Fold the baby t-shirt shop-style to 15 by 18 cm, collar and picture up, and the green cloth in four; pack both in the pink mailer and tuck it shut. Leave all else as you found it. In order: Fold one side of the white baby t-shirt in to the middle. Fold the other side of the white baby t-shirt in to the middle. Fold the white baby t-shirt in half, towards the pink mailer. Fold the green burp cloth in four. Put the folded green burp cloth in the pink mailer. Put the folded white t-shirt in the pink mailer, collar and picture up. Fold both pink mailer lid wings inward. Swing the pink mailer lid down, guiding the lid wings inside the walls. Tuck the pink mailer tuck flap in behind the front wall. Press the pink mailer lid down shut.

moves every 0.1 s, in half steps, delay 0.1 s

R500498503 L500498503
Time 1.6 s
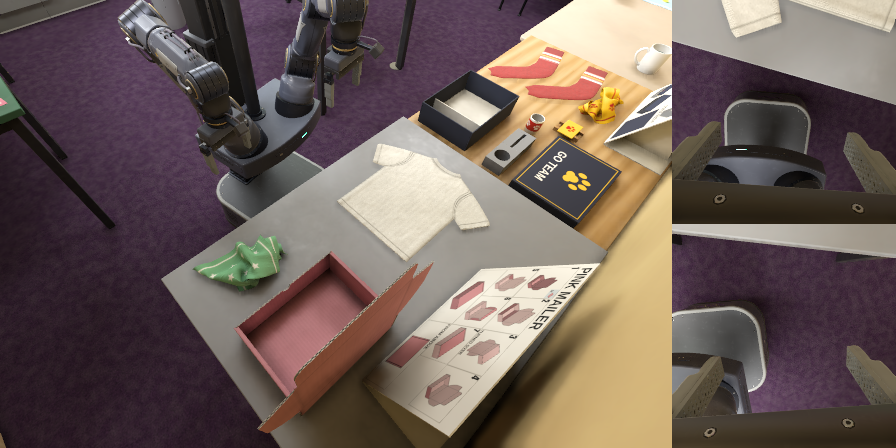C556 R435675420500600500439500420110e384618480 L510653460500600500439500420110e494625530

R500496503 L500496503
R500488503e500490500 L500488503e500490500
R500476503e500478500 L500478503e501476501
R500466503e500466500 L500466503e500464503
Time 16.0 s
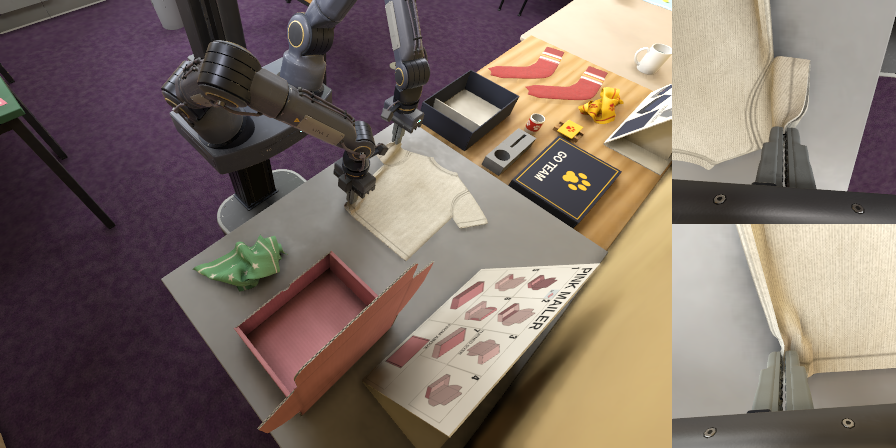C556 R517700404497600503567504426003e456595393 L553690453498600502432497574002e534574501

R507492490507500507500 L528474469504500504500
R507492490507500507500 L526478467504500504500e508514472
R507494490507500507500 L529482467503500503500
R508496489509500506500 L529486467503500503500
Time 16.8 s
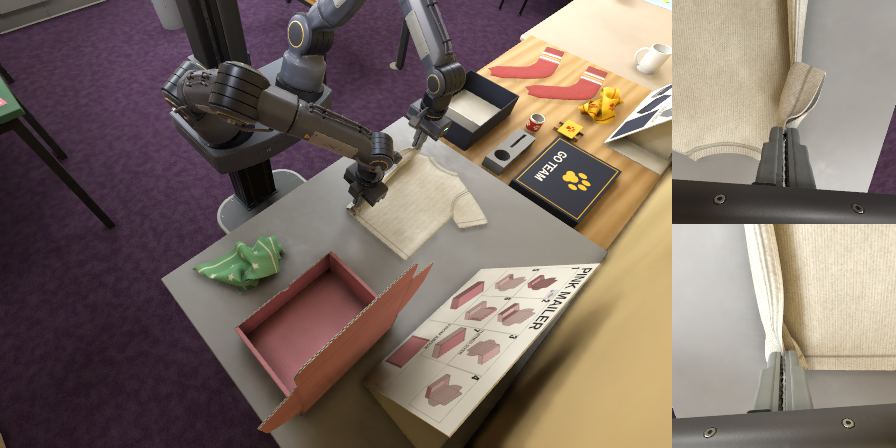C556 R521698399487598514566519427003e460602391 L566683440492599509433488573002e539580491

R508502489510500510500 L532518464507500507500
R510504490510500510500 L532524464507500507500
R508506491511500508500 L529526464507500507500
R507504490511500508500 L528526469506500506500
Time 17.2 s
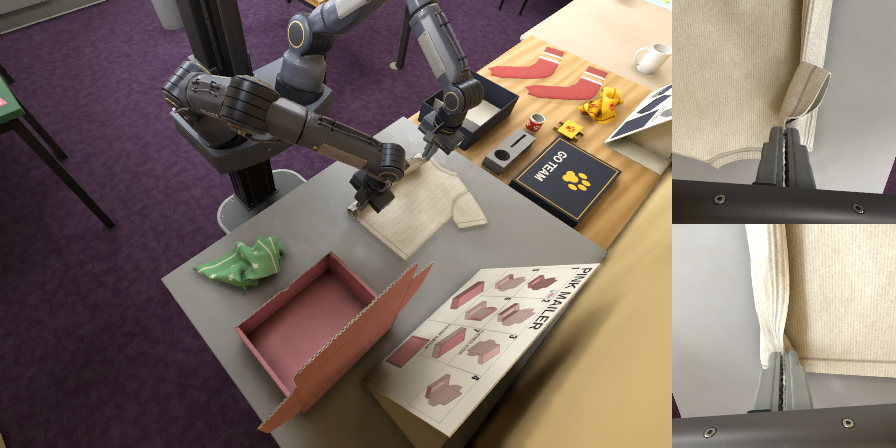C556 R523699397480596521564529429003e464609390 L572687432487598514434481572002e544590482

R506504491510500510500 L524526473507500504500
R503504494510500510500 L521526476507500504500
R503506497509500508500 L518528479506500506500
R503508494507500507500 L517528480504500504500
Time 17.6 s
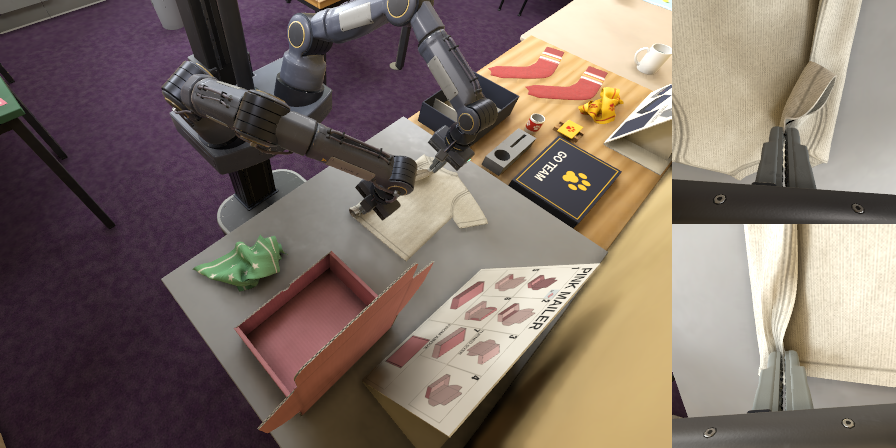C556 R525700395474592528562539432003e468616390 L578693426483597519435475571002e547602474

R504508496506500506500 L515530481504500504500
R501508496506500506500 L517530483504500504500
R500506497509500506500 L514528486506500506500
R500504497509500506500 L508520489507500504500
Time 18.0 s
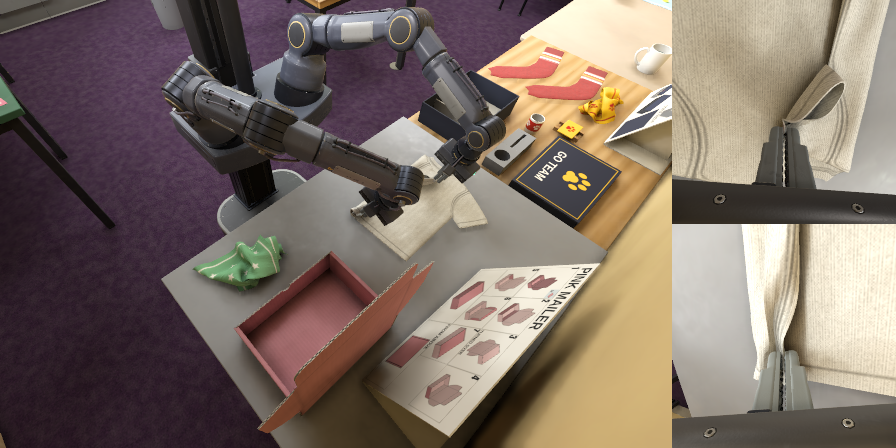C556 R526702394470590533560545434003e471622391 L582699422480595522436470570002e549614467

R500502500506500506500 L504512493506500503500
R499500501504500504500 L500504497
L499500501
hold
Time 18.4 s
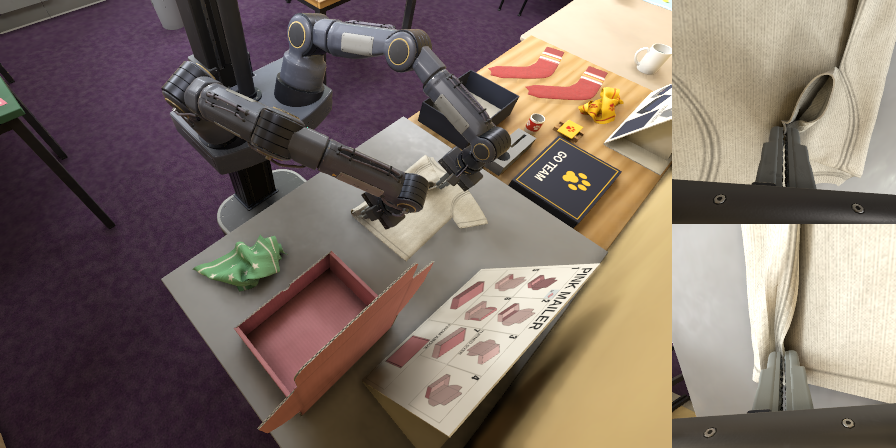C556 R526703394466587537558550436003e474627392 L584702420477594525436466569002e550623463

hold
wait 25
R499500499 L499500499
L500500497
R501500499 L504500496
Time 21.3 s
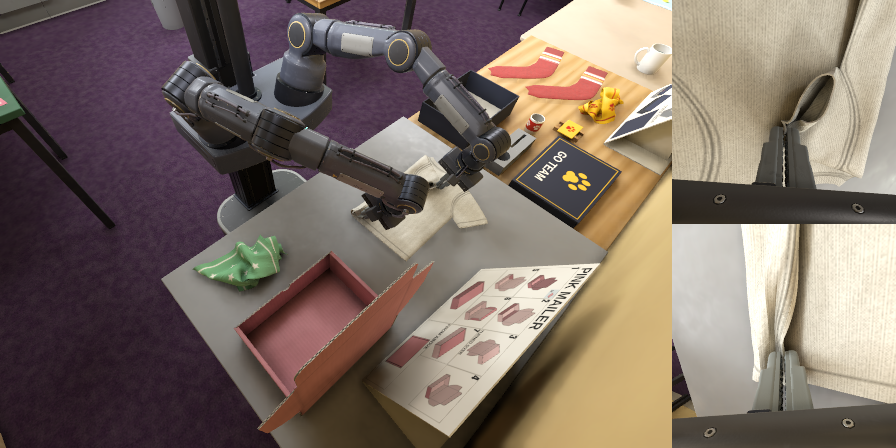C556 R526703393466586537558550436003e474627392 L584702420477594525436466569002e550623463

R501498499 L506500494
L504502496
R499498499 L501502496
hold
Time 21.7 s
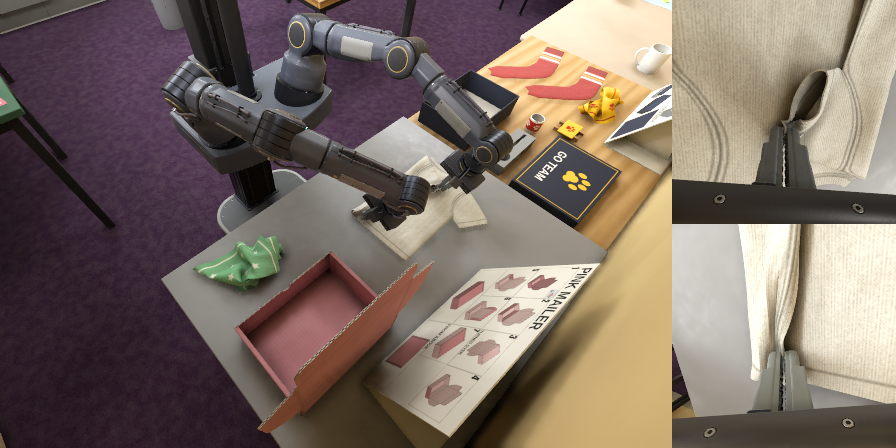C556 R527703393466586537558550436003e474628392 L585703418477594525436466569002e549627462

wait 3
L497498503
hold
R499500501500500500510 L497498503500500500510
hold
hold
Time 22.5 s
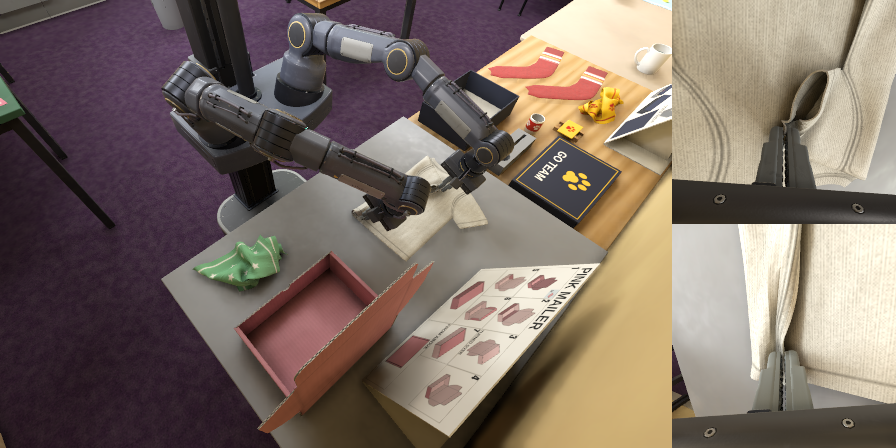C556 R527703393466586537558550436003e475628393 L585703418477594525436466569002e549628461

hold
hold
hold
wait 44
R497498500499500499505 L499498501500500500505
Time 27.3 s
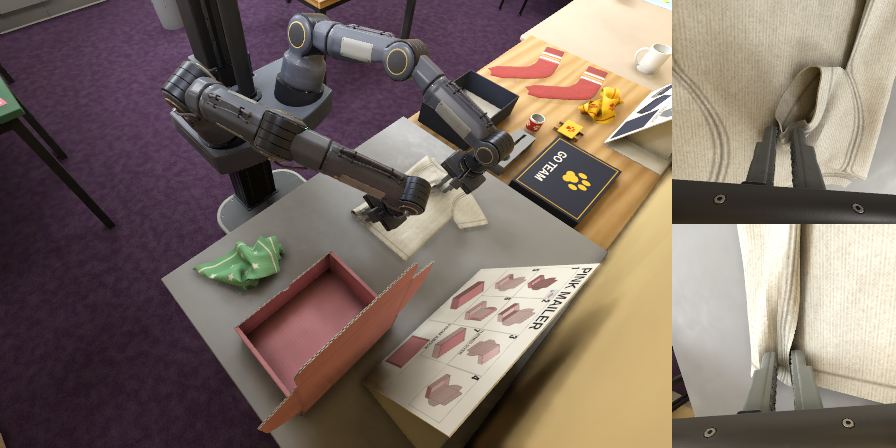C556 R527703393466586537558550436013e475629393 L585703418477594525436466569012e549628461

hold
R500496497500500500510 L499498499500500500510
R503496497 L499496499
R503496497 L500496497
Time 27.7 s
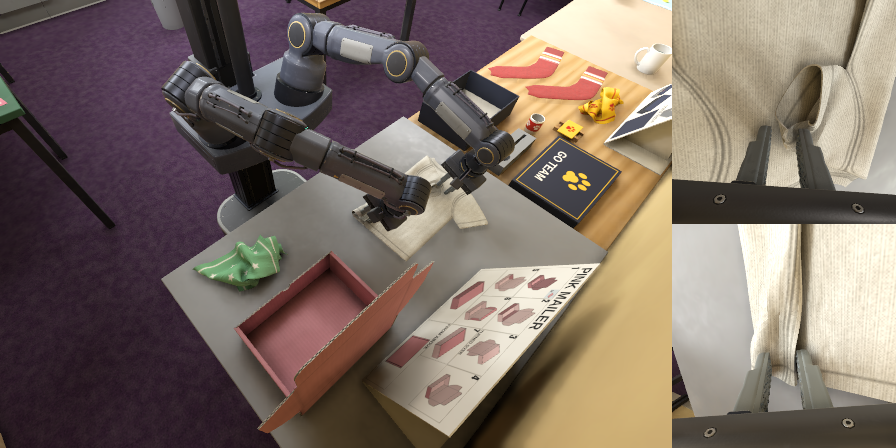C556 R527703392467587537558550436022e475628393 L585703418477594525436466569022e549629461

R500496497 L501496499
R501496496500500500504 L501496499500500500504
R501494496 L501494499
R504492496499500499500 L501492499
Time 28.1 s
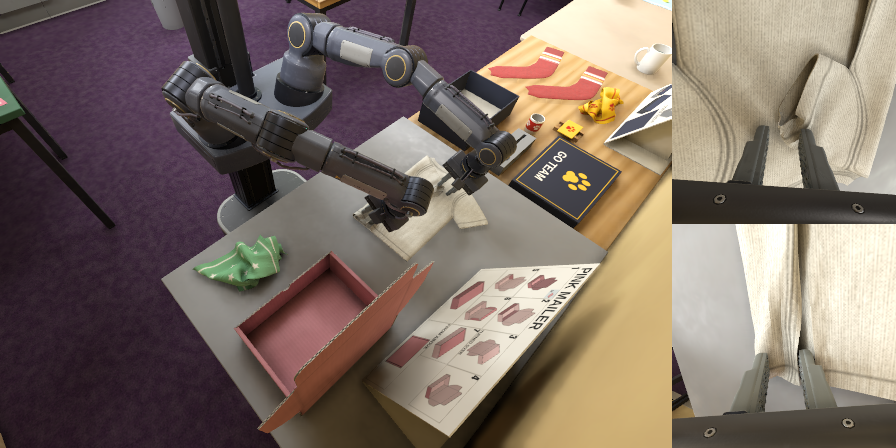C556 R528702391466586537558550436026e476630394 L586702417477594525436466569026e549631460

R504488493496500496500 L500488497497500497500
R507484490494500494500 L501482496496500496503
R507478490494500494500 L503476494494500494500
R508474491494500494504 L503474497494500494500
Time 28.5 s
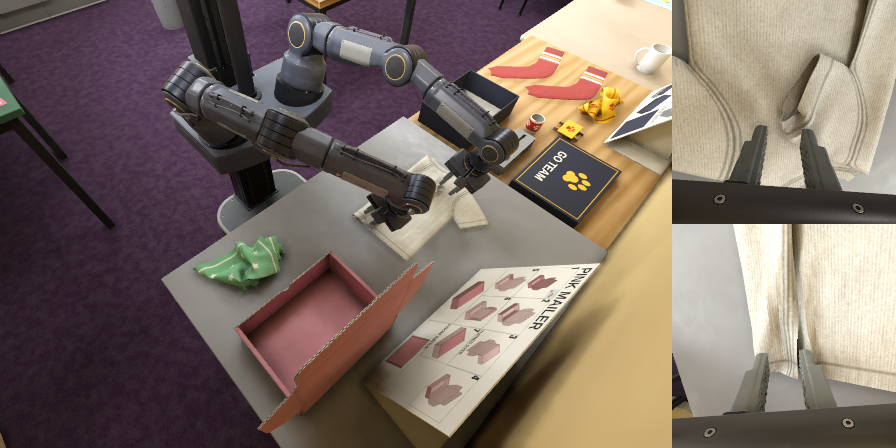C556 R530700390468588535560547435026e476629394 L587700416479595524436468570029e548631460

R507472490493500496500 L501470499496500496500
R507466490490500493500 L500464500494500494500
R507458487487500487500 L497456503490500493500
R505446486483500483500 L496444510487500490500
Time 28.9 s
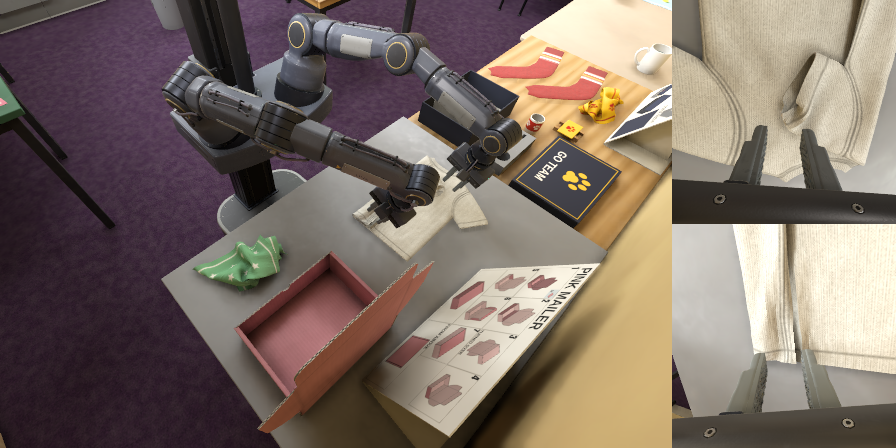C556 R532695387471591531561542433030e475625395 L588695415481596521435472571029e548624462

R503434483481500482500 L495434517489500489500
R504428482481500482500 L496428518489500489500
R503424480483500483500 L495424520489500489500
R503426480481500485500 L495426520489500489500
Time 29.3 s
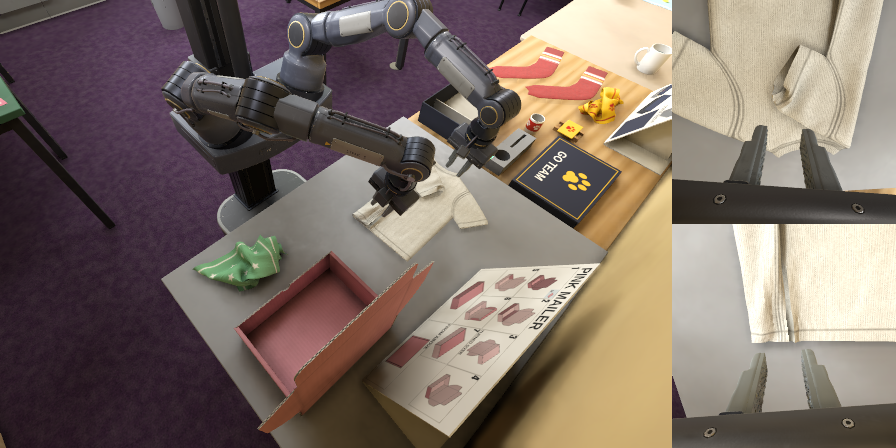C556 R533683384483597519565526429030e469610394 L588683417489599513433483573029e547605470

R501432482481500485500 L493430518489500489500
R498448487481500485500 L496446516489500492500
R500460492483500483500 L497460511489500492500
R499474496486500486500 L499476507491500492500
